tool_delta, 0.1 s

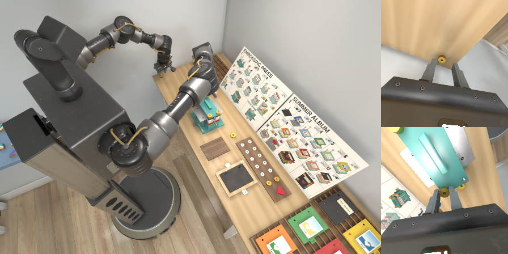R 58 877 792, 0 100 0, -99 0 -11, 23. L -233 964 1076, -22 94 26, -76 0 -65, 38. Base. Camera 1027, -3 84 54, 100 4 0

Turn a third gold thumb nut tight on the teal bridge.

R501499500500500563492 L501500500 B500500500
